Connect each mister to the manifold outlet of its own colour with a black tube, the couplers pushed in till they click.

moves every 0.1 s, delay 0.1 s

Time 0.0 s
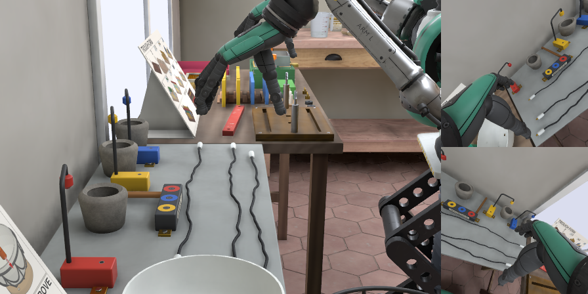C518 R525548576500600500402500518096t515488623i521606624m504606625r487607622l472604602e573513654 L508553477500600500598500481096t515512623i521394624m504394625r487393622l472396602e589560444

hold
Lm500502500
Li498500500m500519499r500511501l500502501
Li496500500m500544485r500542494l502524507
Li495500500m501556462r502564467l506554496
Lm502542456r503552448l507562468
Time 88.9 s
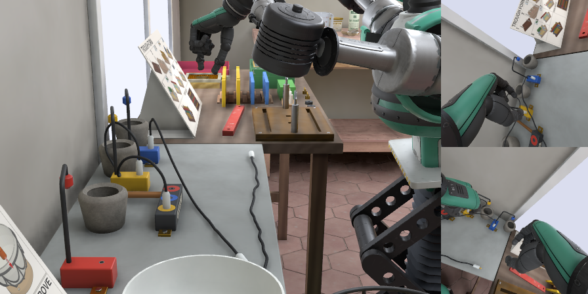C518 R514528612501600494400502508015t515526625i515569626m507543574r490540566l479539560e588515673 L495553572482598489574507434016t515474624i515432625m506456574r491460566l479461559e527528478

R490491447493497500500 L506481444503487496500
R491491448494497500500 L507482444503487496500
R491491448494497500500 L506482445503487496500
R491491448494498500500e477481474 L506482444503487496500e526498462
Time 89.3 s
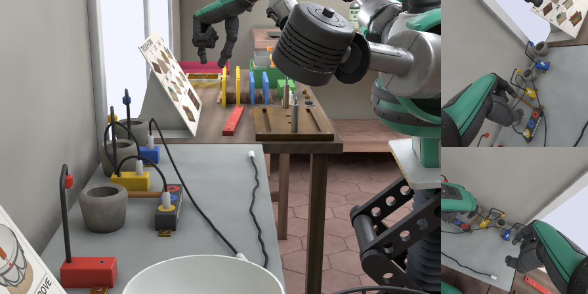C518 R510524590502599486400503504015t515526625i515569626m507543574r490540566l479539560e576507664 L498546549488599491586506449016t515474624i515432625m506456574r491460566l479461559e535528461

R490494447493498500500e479483473 L506482444503487496500e530495462
R491496447493498501500 L506481444503488496500e531497465
R492502447494498500500 L506482444503488496500
R493506448494497500500 L506481445504487496500
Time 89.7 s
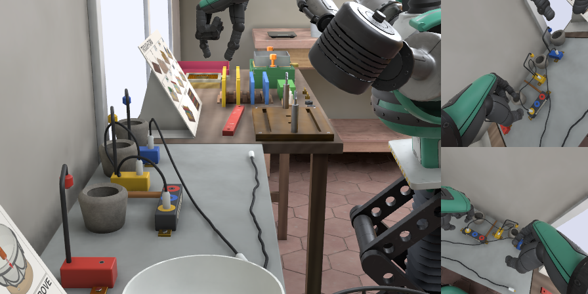C518 R506522567503597477400503501015t515526625i515569626m507543574r490540566l479539560e567500652 L500539527494600495594504465016t515474624i515432625m506456574r491460566l479461559e547527446

R493513449493497500500 L506482445504487496500
R494518451493498500500 L507482445503487496500
R496523453494498500500 L506484451502489497500
R497527455494498501500e484502477 L505487461502491498500
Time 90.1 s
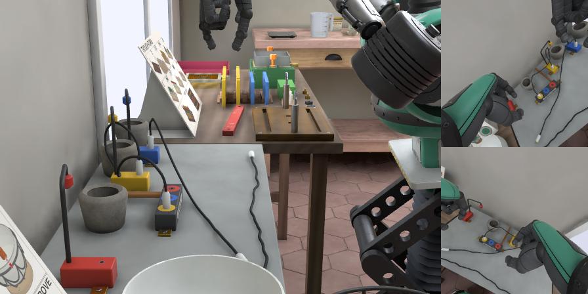C518 R504529546504595469400504497015t515526625i515569626m507543574r490540566l479539560e558500641 L503532505499600499599501483016t515474624i515432625m506456574r491460566l479461559e559530436

R498531457493498501500e485504479 L503492476501495498500
R498535460493498500500 L501496490500498499500
R498538462494498500500
R498539463494498500500 L500500501
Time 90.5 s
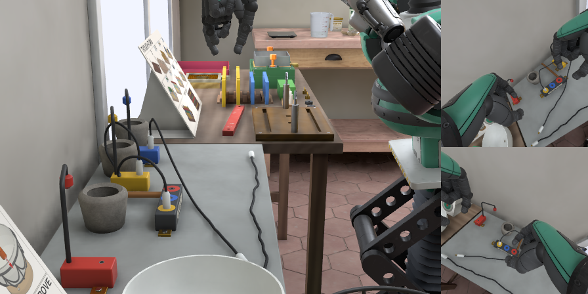C518 R503543529505592461400503493015t515526625i515569626m507543574r490540566l479539560e551503631 L503529498501600501599499488016t515474624i515432625m506456574r491460566l479461559e562530435

R500538463494498500500
R500538462494498500500
R499538462493498501500
R499539463493498501500
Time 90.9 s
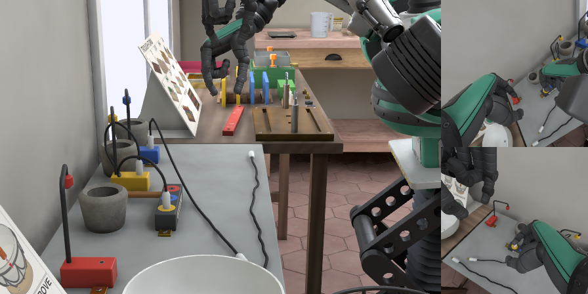C518 R503559513507588454401503490015t515526625i515569626m507543574r490540566l479539560e544509621 L503529498501600500599499488016t515474624i515432625m506456574r491460566l479461559e562530435

R499540463494498500500
R499539463494498500500
R499540464494498500500
R499541465494498500500e488540475
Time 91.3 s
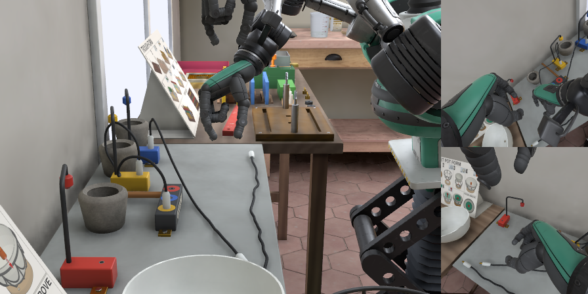C518 R503576497510584447401502486015t515526625i515569626m507543574r490540566l479539560e539519609 L503530498501600500599499488016t515474624i515432625m506456574r491460566l479461559e562530435

R499543468494498500500e488555480
R500545471494498500500e491567483
R500542477494499501500e497563487
R501535484495500501500e501552491
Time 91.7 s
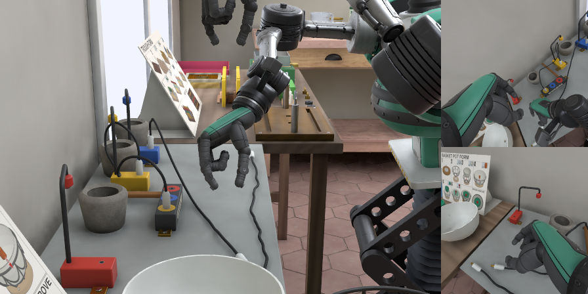C518 R504593484512579441402502482015t515526625i515569626m507543574r490540566l479539560e535543601 L503530498501600500599499488016t515474624i515432625m506456574r491460566l479461559e562530435

R501522491497500501500e503533495
hold
R499502500
L500500500
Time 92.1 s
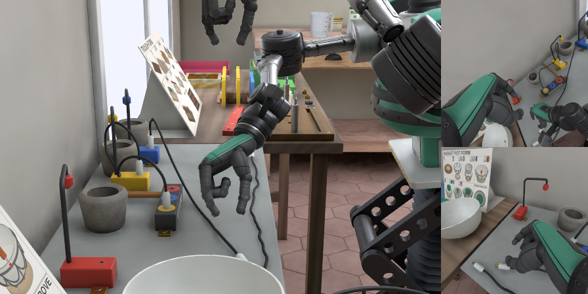C518 R504598481512578438402500482015t515526625i515569626m507543574r490540566l479539560e536551600 L503529498501600500599499487016t515474624i515432625m506456574r491460566l479461559e562530434

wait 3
L500500500
hold
hold
R504511497500496500500e502516499
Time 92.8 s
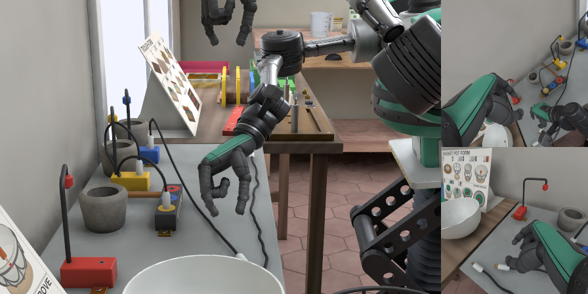C518 R504599481512578438402500482015t515526625i515569626m507543574r490540566l479539560e536551600 L503530498501600500599499487016t515474624i515432625m506456574r491460566l479461559e562530434

R508523494500493500500e506532498
R511533492500491499500e509540496
R511534492500491500500e511537495
R510533494500494500500e510530495 L500500501
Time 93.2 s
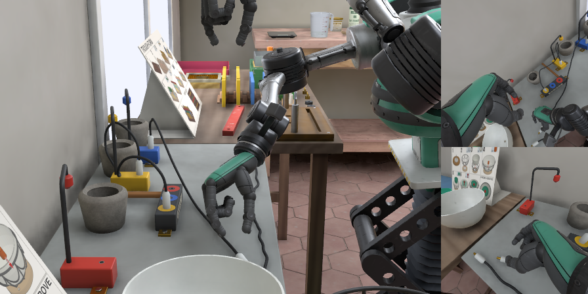C518 R508610478519578440405501470015t515526625i515569626m507543574r490540566l479539560e539565598 L503530498501600500599499488016t515474624i515432625m506456574r491460566l479461559e562530434

R506527496e510524496
R503519499500499500500e508518497
R501510500e506513499
hold
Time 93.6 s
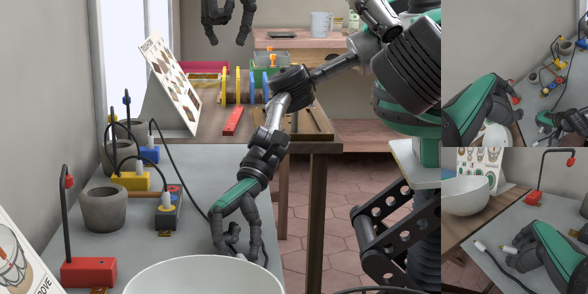C518 R510618477521578441405500468015t515526625i515568626m507543574r490540566l479539560e542573597 L503530499501600500599499487016t515474624i515432625m506456574r491460566l479461559e562530435

R500503500i500499500
hold
Ri500499499
hold
R500501500
Rt498501500i499500500
hold
R500500500
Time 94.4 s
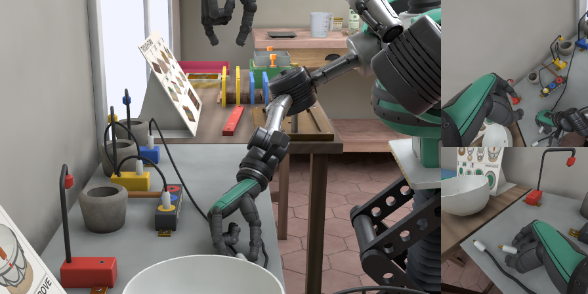C518 R510618477521578440405500468014t516526625i515567625m507543575r490540566l479539560e543574597 L503530498501600500599499488016t515474624i515432625m506456574r491460566l479461559e562530435

Rt497500499i500501500
hold
Rt498504499i500498500
Rt499504500i500496500
hold
Rt500503500i500496500
Rt500504500i501496500
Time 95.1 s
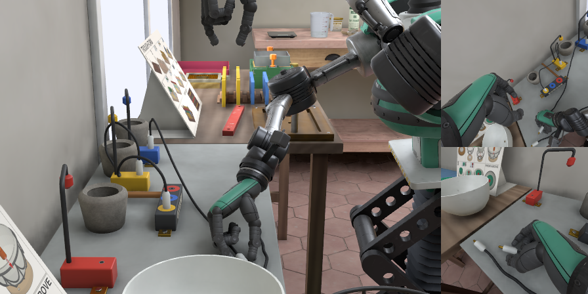C518 R510618477521578441405500468010t515528624i515564625m507543575r490540566l479539560e543573597 L503530499501600500599499487016t515474624i515432625m506456574r491460566l479461559e562530435

Ri500496500
Rt499504500i500496500
Rt499504500i500496500
Rt499504500i501496500
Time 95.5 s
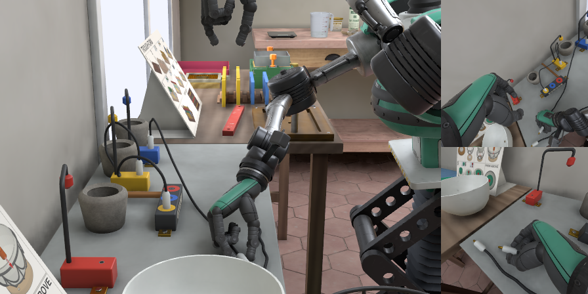C518 R510618477521578441405500468005t516532624i516560625m507543575r490540566l479539560e543573597 L503530499501600500599499487016t515474624i515432625m506456574r491460566l479461559e562530435

Rt499502499i500498499
Rt500507498i501493498m500500498r500500499l500500499
Rt500512496i502488496m500500497r500500497l501500497
Rt500510497i502491497
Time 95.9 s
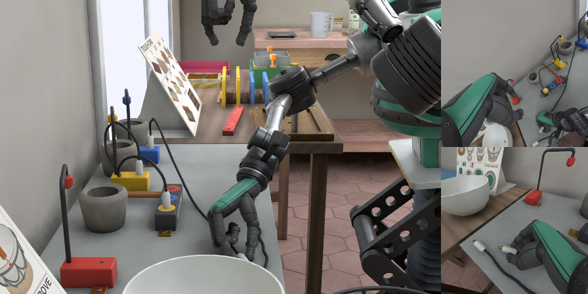C518 R509618477521578441405500468003t516533624i516558625m507543574r490540566l479539559e543573597 L503530498501600500599499487016t515474624i515432625m506456574r491460566l479461559e562530435

Rt500506498i501495498m500500497r500500497
Rm500500497r500500497l500500498
Rm500500497l500500498
Rt499505499m500500497r500500497l500500498
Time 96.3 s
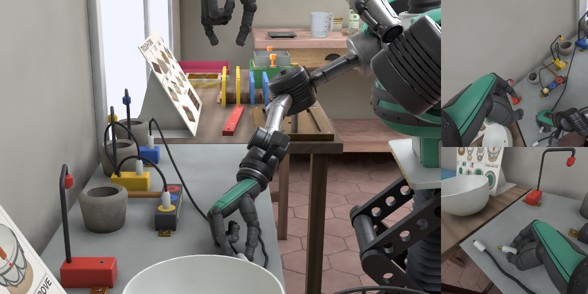C518 R510618477521578441405500468003t516533624i516559625m507543569r490540561l479539556e543573597 L503530498501600500599499488016t515474624i515432625m506456574r491460566l479461559e562530435

R500499500
R500494500m500500497r500501498l500501498
R500487500
R499474503502498503500
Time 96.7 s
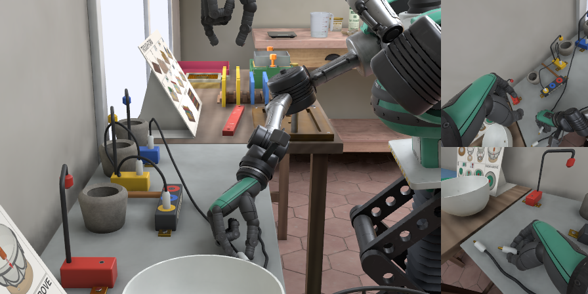C518 R509617477521578441405500468003t515533624i516558625m507544567r490541559l479540554e542573597 L503530498501600500599499487016t515474624i515432625m506456574r491460566l479461559e562530435

R497465506505496506500t501506499m500501499r499501499l500501499
R496463507508493510500t502507498
R496469507511492512500
R496472507512491513500t501506498i500495499
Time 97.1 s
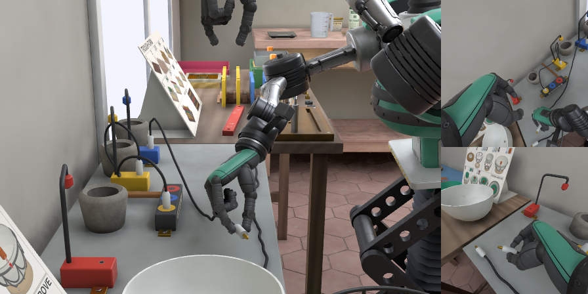C518 R508603480515586451409492460003t516533624i516559625m507544565r490542558l478541553e538562599 L503530499501600500599499487016t515474624i515432625m506456574r491460566l479461559e562530435

R496474508511491514500
R495476511511491514500t500505499
R494479514512491513500t500504499i501494498
R492482517512491513500
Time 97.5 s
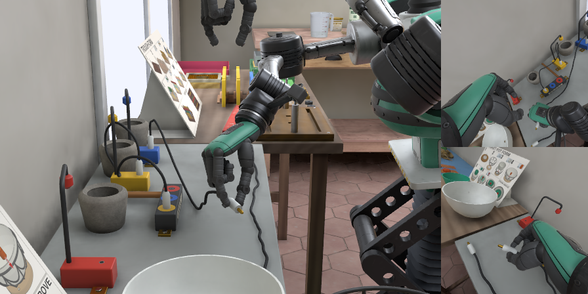C518 R505594484503594465416484448003t516534624i516559626m507544565r490542558l478541553e536553599 L503530498501600500599499487016t515474624i515432625m506456574r491460566l479461559e562530435

R492486520511491514500t500506499i501493498
R492490522511491514500
R492494523512491514500
R492497523512491513500
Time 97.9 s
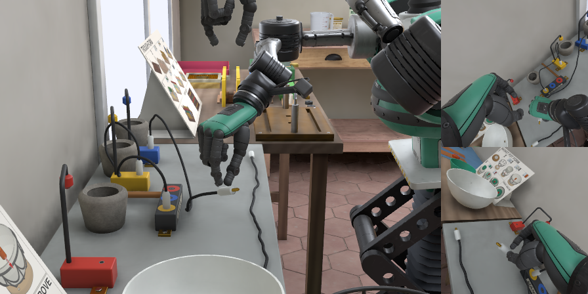C518 R501590493488597480427478435000t516537624i517554624m507544565r490542558l478541553e535544604 L503530498501600500599499487016t515474624i515432625m506456574r491460566l479461559e562530435

R492498523511491513500t499504498i500497499r500501499
R491499524511491514500t499498501i500503502m499499509r500499508l501498507
R491499524512491514500t499500501i500501502
R492500524512491514500i500500502
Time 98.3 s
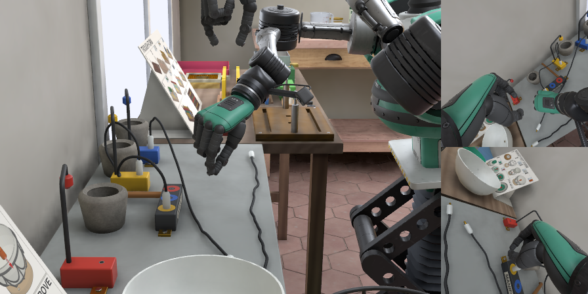C518 R497589505468595495443477421000t515538624i517555625m506543572r490541564l479539558e535537611 L503530498501600500599499487016t515474624i515432625m506456574r491460566l479461559e562530435

R492500524512491514500t500503501i500496500l500500502
R492501523511492513500t500504500
R495501514507495508500
R498500505t500506498i501492498m500500499r500500499l500500499
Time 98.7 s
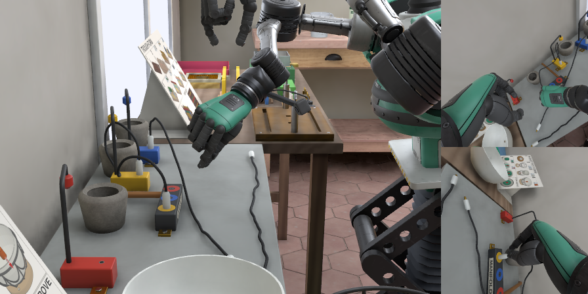C518 R493589514452588504456480412000t515540625i516553626m506543574r490541566l479539560e536533617 L503530499501600500599499487016t515474624i515432625m506456574r491460566l479461559e562530435

Rt500504498i501493498m500500497r500500497l501500497
R500500500500500500500r500500498l501500498
R501499497498501498500t500502499i500498500
R502497493496503494500t500495500i499507501m500500501r500500501l500500501
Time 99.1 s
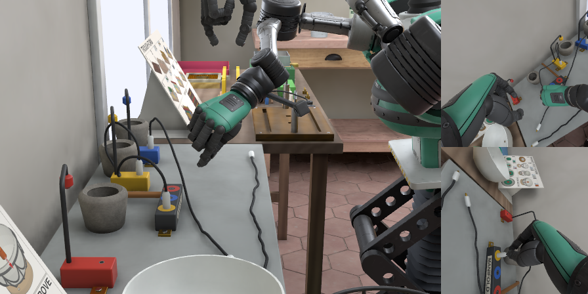C518 R493589514453588503456480413000t515539624i517550625m506543571r490541564l479539558e536533617 L503530498501600500599499488016t515474624i515432625m506456574r491460566l479461559e562530435

R504497486493505490500t500488500i498516501m500500503r500500502l500500502
R505500480491506487500t500488500i498518500
R506502477490506486500i499513499
R506503477490506485500
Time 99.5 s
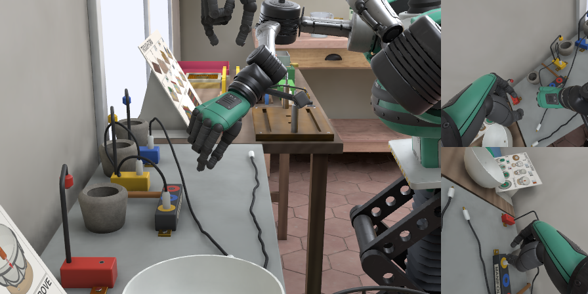C518 R495589506468595496446478419012t515527624i515566626m506544574r490541566l479539559e535536612 L503530498501600500599499488016t515474624i515432625m506456574r491460566l479461559e562530435

R506503478489507485500
R506503478489507486500t500499500e499519487
R506503478490507486500e500522487
R506504477490506485500
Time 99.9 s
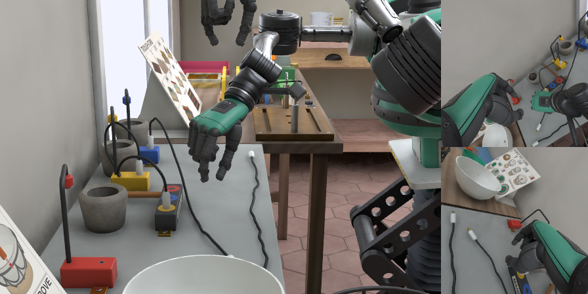C518 R498590496488598484434480428014t515526624i515567625m506544574r490541566l479539560e535543606 L503530499501600500599499488016t515474624i515432625m506456574r491460566l479461559e562530435

R506505477490506486500
R506505478489507486500
R506507479489507486500
R505510480490507486500
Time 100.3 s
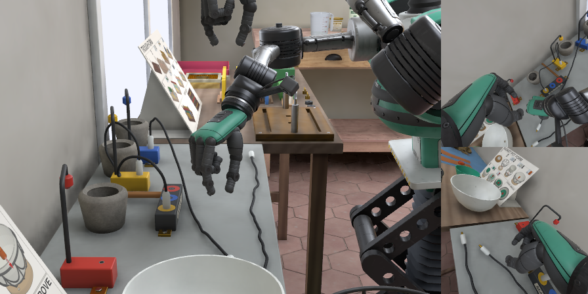C518 R502593486506595470423485438015t515526624i515567625m506544574r490541566l479539560e536550600 L503530498501600500599499487016t515474624i515432625m506456574r491460566l479461559e562530435

R504516484490507486500
R503520489489507485500
R501525495489507485500
R499526499490507486500
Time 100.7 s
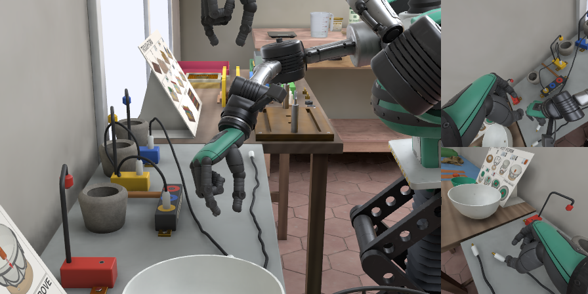C518 R503599481520588457416492446015t515526624i515567625m506544574r490541566l479539560e537556598 L503530498501600500599499487016t515474624i515432625m506456574r491460566l479461559e562530435

R499524502492506488500
R499518502493504491500
R500510501496502495500
R500504500498501498500
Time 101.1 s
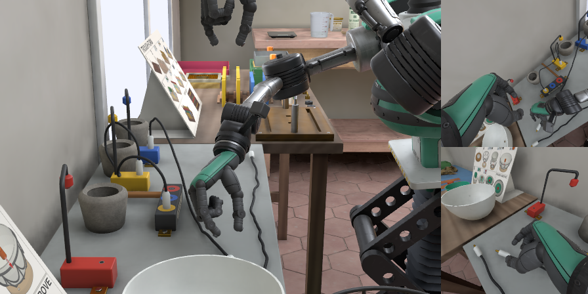C518 R503607481530578445412500453015t515526624i515567625m506544574r490541566l479539560e539566599 L503530498501600500599499488016t515474624i515432625m506456574r491460566l479461559e562530435

hold
hold
R503507493500504501500
R507516486500507501500
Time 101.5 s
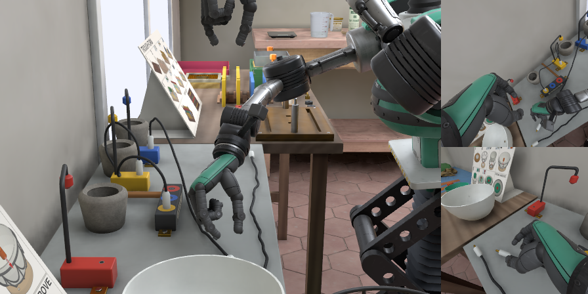C518 R503608480529578444411500455015t515526624i515567625m506544574r490541566l479539560e540567599 L503530499501600500599499488016t515474624i515432625m506456574r491460566l479461559e562530435

R508522486500506500500
R504521491500503500500
R501516497
R501509499
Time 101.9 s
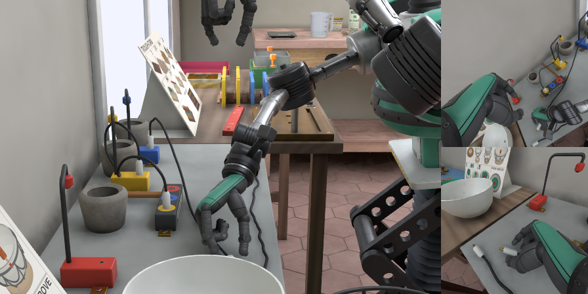C518 R505617475526578442409500460015t515526624i515567625m506544574r490541566l479539560e542571594 L503530498501600500599499488016t515474624i515432625m506456574r491460566l479461559e562530435

R500504500
hold
hold
Rt500503500i500497500
Rt500505500i500495500
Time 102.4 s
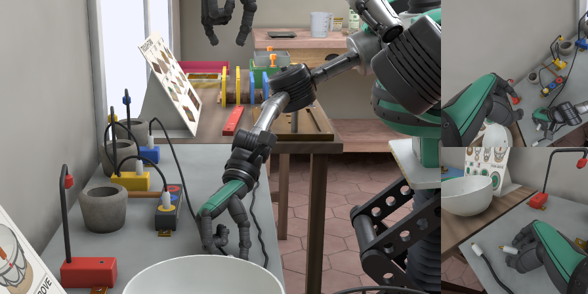C518 R505618475526578442408500460015t515526624i515567625m506544574r490541566l479539560e542571594 L503530498501600500599499487016t515474624i515432625m506456574r491460566l479461559e562530435

Rt500505500i500495500
Rt500505500i500494500
R500500500t500504500i501494500
Rt500504500i501494500
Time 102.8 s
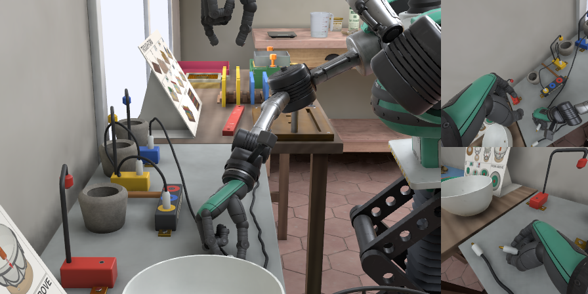C518 R505618475526578442408500460005t516532625i516560626m506543574r490541566l479539560e542571594 L503530498501600500599499488016t515474624i515432625m506456574r491460566l479461559e562530435

Rt500505500i501494500
Rt500503499i500496499
Rt500509497i501491496m500500498r500500498l500500498
Rt500510496i501489495m500500497r500500497l501500497
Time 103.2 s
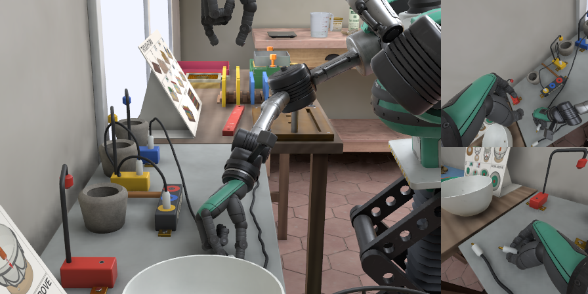C518 R505618475526578442408500460003t516533625i516558626m506544574r490541565l479539559e542571594 L503530498501600500599499487016t515474624i515432625m506456574r491460566l479461559e562530435

Rt500507498i501494498
Rm500500497r500500497l501501497
Rm500500497r500500497
Rm500500497l500500498
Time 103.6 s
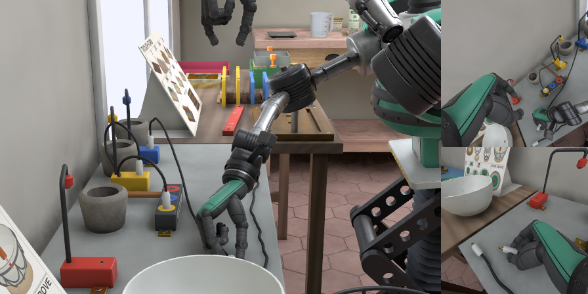C518 R505618475526578442408500460003t516533624i516558626m506544571r490541562l479540556e542571594 L503530498501600500599499488016t515474624i515432625m506456574r491460566l479461559e562530435

Rt500506498m500500497r500501497l500500498
R500499500
R500494500m500500497l500501499
R500487501500500501500
R499475503502498503500
